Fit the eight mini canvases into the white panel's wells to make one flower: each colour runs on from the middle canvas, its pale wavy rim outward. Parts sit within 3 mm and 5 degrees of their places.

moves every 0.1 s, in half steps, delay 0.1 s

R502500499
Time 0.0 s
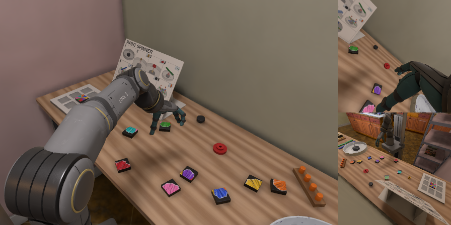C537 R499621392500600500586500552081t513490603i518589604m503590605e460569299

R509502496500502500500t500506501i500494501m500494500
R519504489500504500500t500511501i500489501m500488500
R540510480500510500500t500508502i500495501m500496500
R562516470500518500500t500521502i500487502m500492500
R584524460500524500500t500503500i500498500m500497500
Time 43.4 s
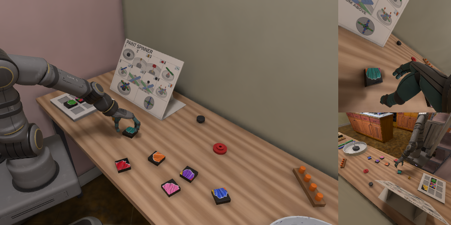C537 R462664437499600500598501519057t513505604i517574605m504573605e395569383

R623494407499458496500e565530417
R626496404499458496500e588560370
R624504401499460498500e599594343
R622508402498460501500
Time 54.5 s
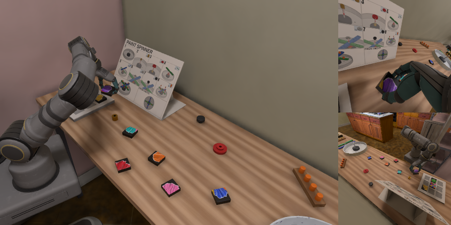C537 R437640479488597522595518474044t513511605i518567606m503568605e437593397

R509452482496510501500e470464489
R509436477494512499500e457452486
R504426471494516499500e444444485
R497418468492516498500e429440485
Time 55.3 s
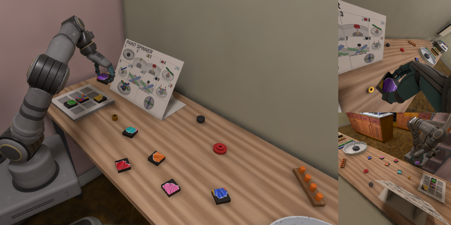C537 R436621472491598517590515460044t513511605i518567606m503568605e421579393

R464460490493512500500e370454516
R468472493493510500500e362466522
R475482495e359478528
R483490500497504499500e376490531
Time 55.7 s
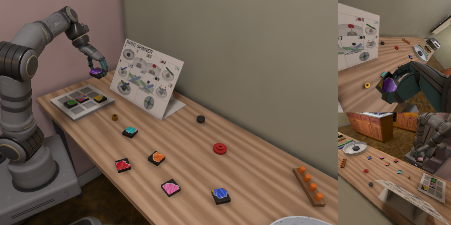C537 R430614469492599513587513453044t514511604i517567605m504567605e396570396

R481496504497504499500e417498528
R474500508496506501500e454502524
R465510509493508500500e474504525
R455522516491510501500e477506533
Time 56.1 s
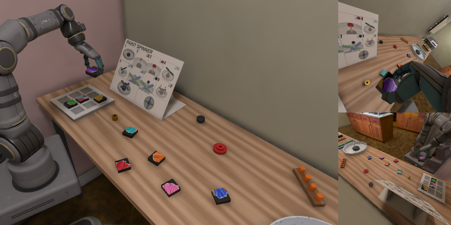C537 R426614470492599511586512450044t514511604i517567605m504567605e385570400

R451542524491512501500e476510543
R448568531489516502500e474514554
R452600535488518503500t500516498m500495500e475522566
R459628535488520503500e477528576
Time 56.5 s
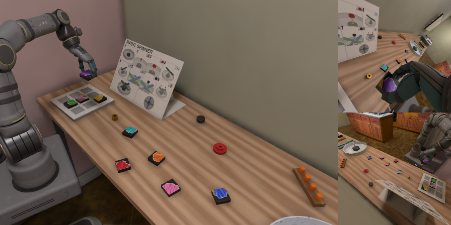C537 R418623475493600506581509443044t514511604i517567605m504567605e381572408

R469640529488520503500e480532577
R479632519491520504500e486532568
R487610509492518503500e490528556
R493582505e495522539
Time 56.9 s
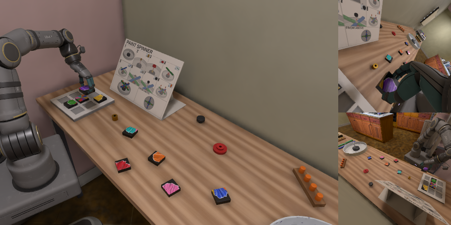C537 R414642479492600501575507435044t513511604i517567605m504567606e378575417

R498550501498508501500
hold
hold
R502502499
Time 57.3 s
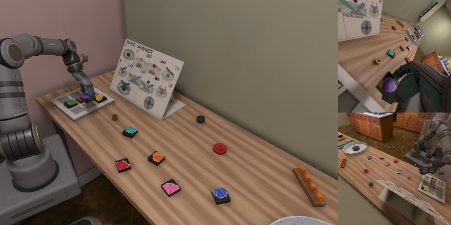C537 R413651479491600500572506431044t513511605i517567605m504567606e377578423

hold
hold
R498498508
R494500519
R487506538
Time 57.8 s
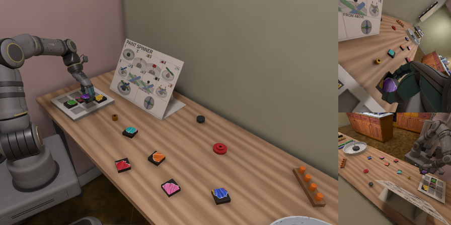C537 R413651480491600500572506431044t513511605i517567605m504567606e377579424

R482514556
R477526569
R476536572t499516498
R480546562
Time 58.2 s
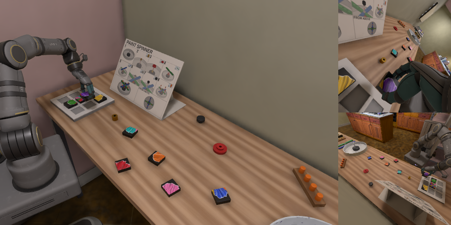C537 R410653487491600500572506431044t513511605i517567605m504567606e376583429

R483552550
R488552532
R494550519
R498540508
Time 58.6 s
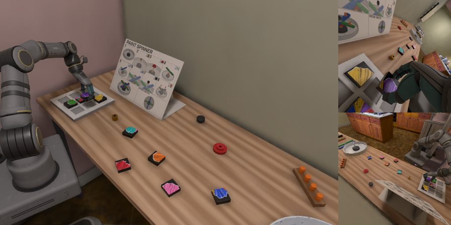C537 R407660496491600500572506431044t512511605i517567605m504568606e375591438

R501530504
R501518502
R502508499
Rt502516498
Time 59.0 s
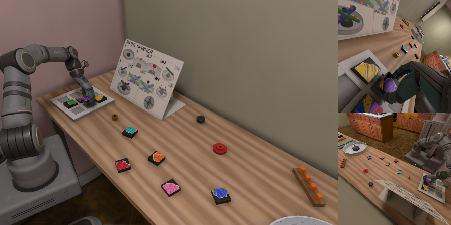C537 R406666497491600500572506431044t512511605i517567605m504568606e375594440

hold
hold
hold
hold
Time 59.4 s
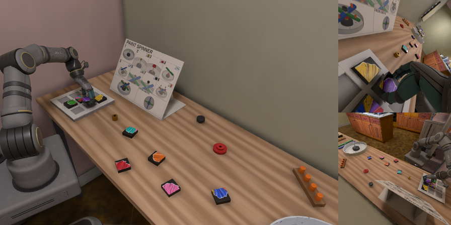C537 R406666497491600500572506431044t513511605i517567605m504567606e374594440

hold
R500508500497500502500
R501516502496500505500
R501522502496502505500
R503522501
R504516499498500501500
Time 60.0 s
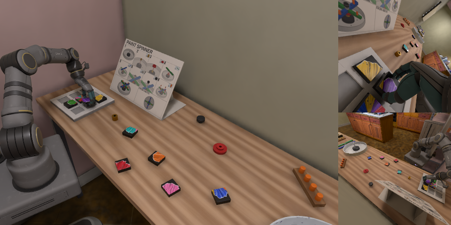C537 R406669497489599498572507431044t513511605i517567605m504567606e375595441

R506512498498500497500
R503508498499500488500
R499508498500500483500
R497506499501500484500
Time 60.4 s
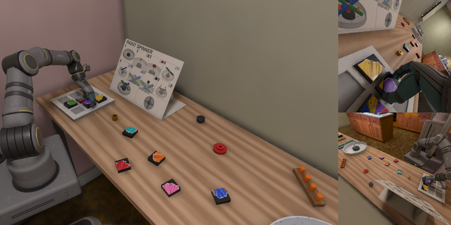C537 R407671497492600497572504430044t513511605i517567605m504567606e374597442

hold
hold
R502500499
hold
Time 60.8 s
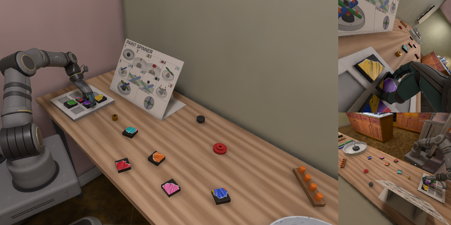C537 R406672497497600498572500430044t513511605i517567605m504567606e373597442

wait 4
Rt501508499i500495500m500497499
R502498499t499500500i500499500m500499500
Rt500499500i500501500m500501500
Rt500499500i500502500m500502500
R502498499t500498500i500502500m500503500
R502494499i500502500m500503500
R502484499t500498500i500502500
R503474498t500499500i500501500m500501500
R512464489500498500500
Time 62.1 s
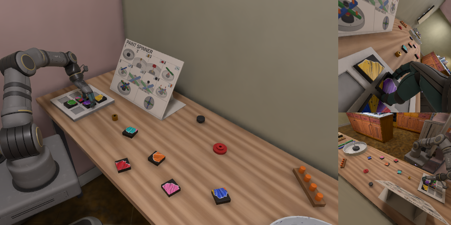C537 R406670497497600498572500430051t512507605i517570605m504571606e373597442

R526458478500496500500
R546464457500490500500t500501500
R566474438500486500500
R587486419500482500500
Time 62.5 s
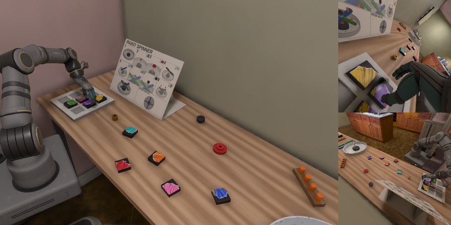C537 R409665495498600498573500432051t512507605i517570605m504571606e374593439

R603492406500480500500
R611496397500478500500
R614498393500476500500
R614500393500476500500
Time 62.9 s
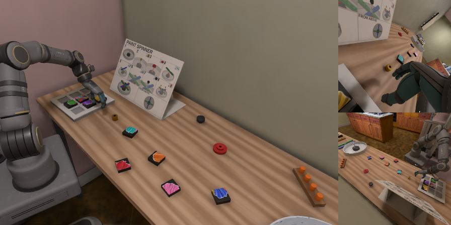C537 R426663479498600498581501441051t512508605i517570605m504571606e379580426

R614500393500476500500
R614500393502476499500
R615500392502476499500
R615500392502478499500
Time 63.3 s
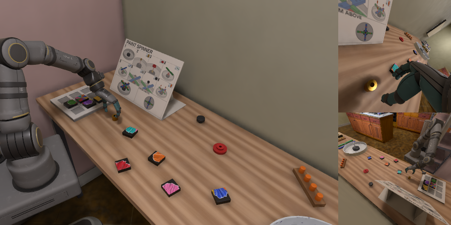C537 R444663462498600498588501452051t512508605i517570605m504571606e385574416

R615500392500478500500
R614500393500478500500
R614500393500476500500
R614500393502476499500
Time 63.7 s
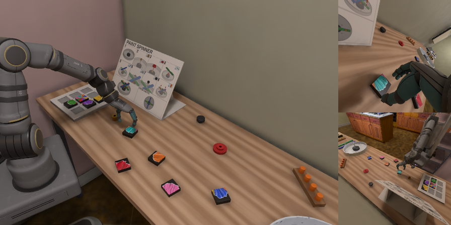C537 R463663446498600499593501464051t512508605i517570605m504571606e391572408

R615500392501476497500
R615498392501478497500
R615498392501478497500
R615498392502476499500
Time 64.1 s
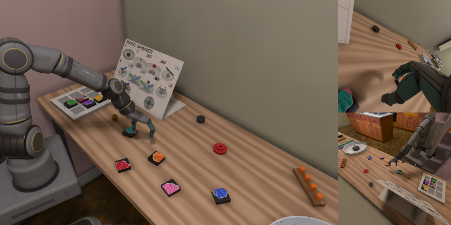C537 R480663429498600499597501476051t512508605i517570605m504571606e397572407

R616500394502476499500
R617500391499476498500
R619498390499476498500
R617498388501476497500
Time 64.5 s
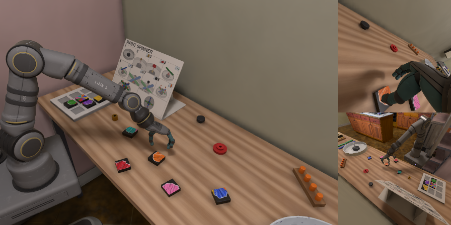C537 R499663413498600499599502489051t512508605i517570605m504571606e409574404

R616498387502476499500
R615500388502478499500
R615500388502478499500
R614502391501476497500
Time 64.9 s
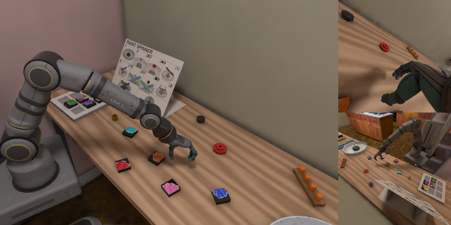C537 R515663398498600499600502500051t512508605i517570605m504571606e420579395

R613504392501476497500
R605508399501478497500
R594512407502480499500
R575516425502484499500
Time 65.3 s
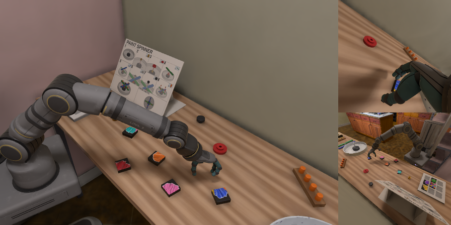C537 R533664381499600499599501513051t512508605i517570605m504571606e434590383

R557516442502488499500
R537512462
R523508477499496498500
hold
